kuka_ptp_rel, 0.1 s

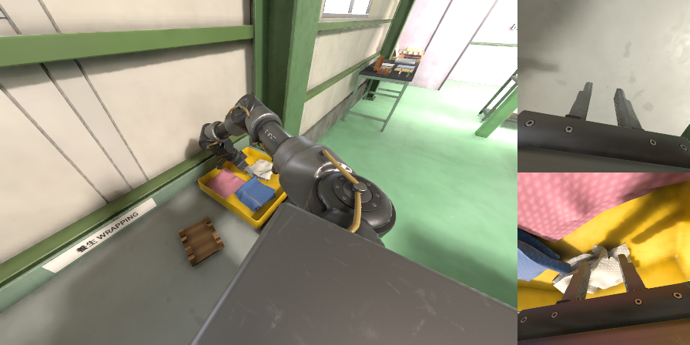R joints 93 39 -137 61 -77 1 -130, 502 -618 37, -25 -50 -83, 89 -45 0, 45. L joints 121 62 -130 116 -73 7 -140, 432 444 143, 0 0 -100, -98 18 0, 35. Torso joints 721. Base. Head -58 42. Camera 95 -71 623, 39 -63 -67, -85 -53 0

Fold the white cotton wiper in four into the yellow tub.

R: PTP_REL {A1 -0.22, A2 0.01, A3 -0.04, A4 -0.21, A5 0.22, A6 0.00, A7 -0.09}
